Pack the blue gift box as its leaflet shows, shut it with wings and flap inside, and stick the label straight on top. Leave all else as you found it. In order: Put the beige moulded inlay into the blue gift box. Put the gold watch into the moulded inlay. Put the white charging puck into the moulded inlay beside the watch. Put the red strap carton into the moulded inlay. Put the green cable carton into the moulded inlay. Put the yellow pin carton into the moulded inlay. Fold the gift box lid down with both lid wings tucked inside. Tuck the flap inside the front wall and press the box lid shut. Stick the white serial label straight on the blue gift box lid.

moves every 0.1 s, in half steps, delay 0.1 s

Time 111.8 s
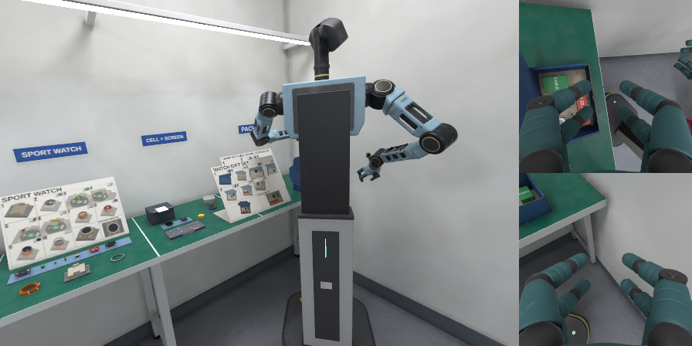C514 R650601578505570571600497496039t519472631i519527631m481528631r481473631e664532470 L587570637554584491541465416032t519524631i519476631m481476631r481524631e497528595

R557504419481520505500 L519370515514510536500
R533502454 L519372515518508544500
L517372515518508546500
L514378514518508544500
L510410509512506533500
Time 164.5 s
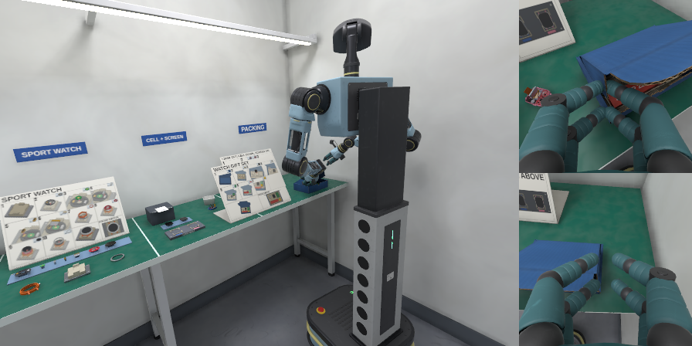C514 R601584644455565561578496563014t519485631i519515631m481515631r481485631e683551559 L565610617486559579599505514000t519505630i519491629m481495630r481506630e533558511

R382532475492504501500 Li502511496
R410552462492504503500 Li502511496
R442538443492504501500 Lt499490495i502511496
R469506424489502498500 Li502510496
R486482429489500496500 Li502510496
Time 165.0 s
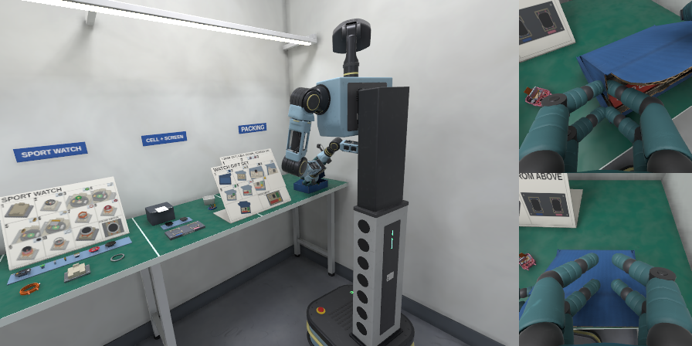C514 R584591637456569558580499561014t519485631i519515631m481515631r481485631e667558557 L565610617486559579599505514000t519506630i519492629m481495630r481506630e533558511

R496480452491500495500 Li502510496
R498488478495500497500 Li502510496
Li502510496
Li502510496
Li502510496
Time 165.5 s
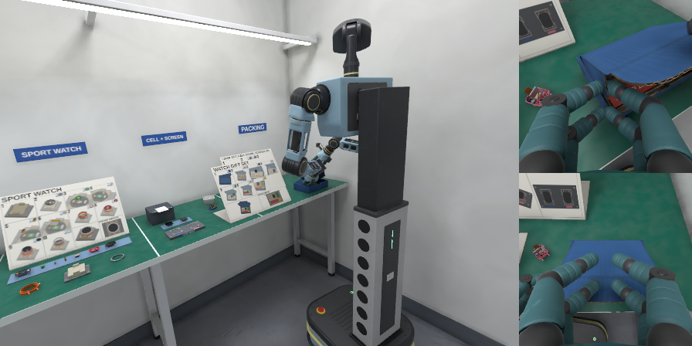C514 R583588631458572555580500561014t519485631i519515631m481515631r481485631e667558555 L565610617486559579599505514000t519506630i519492630m481495630r481506630e533558511

Li502510496
Li502510497
R500500498 Li502510497
Li502510497
R500500500 Li502510496
Li502510496
Li502510496
Li502510496
Li502510496
Lt500493496i502507497m500511495r500490495
Lt500498499i500502499m500503499r500497499
Lt500501500i500499500m500499500r500501500
Lt500503500i500496500m500497500r500504500
Lt500506500i500494501m500494500r500506500
Lt500520500i500479501m500482500r500518500
Lt500522501i500477501m500479501r500520501
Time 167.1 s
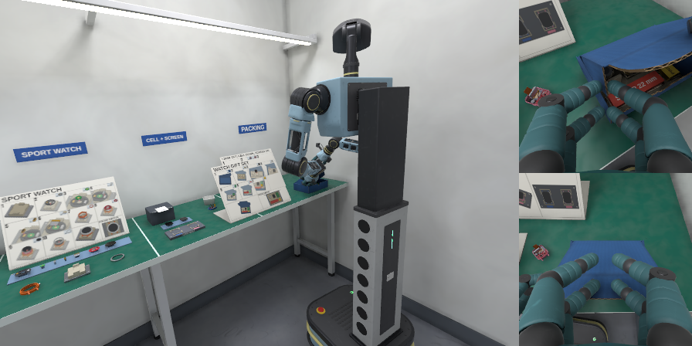C514 R583588631458572555580500561014t519485631i519515631m481515631r481485631e667558555 L565610617486559579599505514013t519514631i519485630m481488631r481513631e533558511

Lt500516500i500485500m500482500
Li500494500r500510500
Lr500507500
Lr500507500
L502498498r500506500
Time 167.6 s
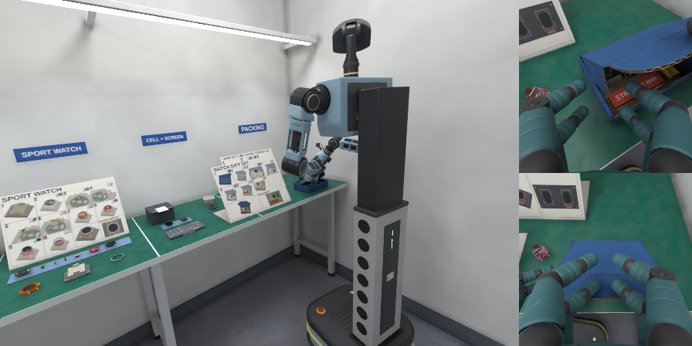C514 R583588631458572555580500561014t519485631i519515631m481515631r481485631e667558555 L565610617486560579599505514044t519530631i519470631m481470631r481529631e533558511

Lr500503500
Rr500499500 L500496500r500500501
L501494496500500502500r500499500
L508486485499500506500
L516478473496502511500r500499500
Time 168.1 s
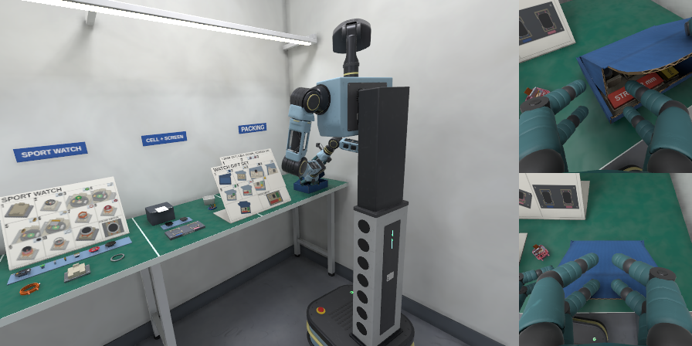C514 R583588631458572555580500561014t519485631i519515631m481515631r481485631e667558555 L566609616485560579599507514044t519530631i519470631m481470631r481531631e533558511

L512480465488510514500
L506486463481518517500
L496494466475524520500
L489502473473530519500
L484508489472534515500e451482521
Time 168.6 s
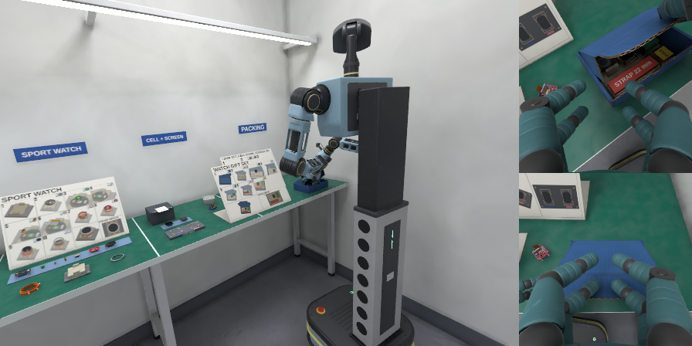C514 R583588631458572555579500561014t519485631i519515631m481515631r481485631e667558555 L566607609488568572598520498044t519530631i519470631m481470631r481530631e529558509

L480512499473538511500e446478529
L475512508475538508500e446472538
L476512512475540506500e448470539
L474514515474540504500
L476514516474540502500
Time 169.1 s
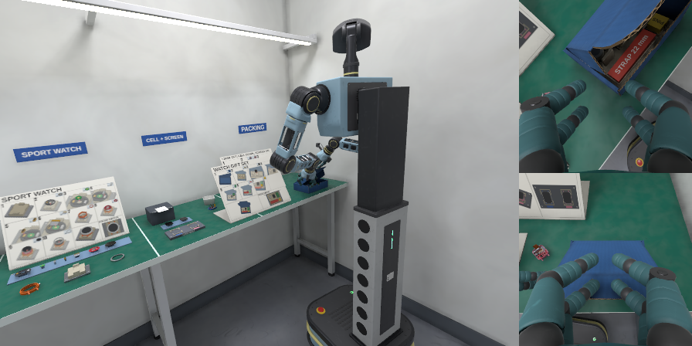C514 R583588631458572555580500561014t519485631i519515631m481515631r481485631e667558555 L562610611500579562593523471044t519530631i519470631m481470631r481530631e519553516

L477512520473540498500
L480512524472540493500
L480510528474538488500
R501502496 L483510531473538486500
R509508490e512496498 L483508531474538488500
